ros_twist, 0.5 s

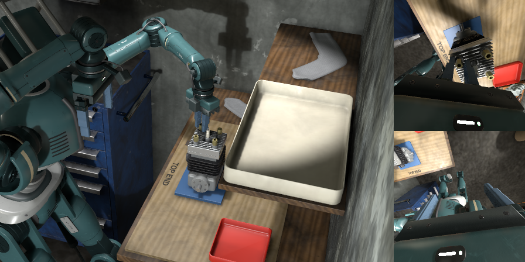R 311 -166 527, 0 0 -100, 0 -100 0, 110. L 442 285 221, 0 -1 -100, 85 -53 1, 22. Base. Camera 799 -1071 1240, -21 77 -60, 96 29 3

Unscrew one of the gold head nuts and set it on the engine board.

right_twist: {linear: {x: 0.000, y: 0.000, z: 0.000}, angular: {x: 0.00, y: 0.00, z: 0.00}}
right_gripper: {position: 0.110}
left_twist: {linear: {x: 0.000, y: 0.000, z: 0.001}, angular: {x: 0.02, y: -0.02, z: -2.10}}
left_gripper: {position: 0.022}
cmd_vel: {linear: {x: 0.000, y: 0.000}, angular: {z: 0.000}}
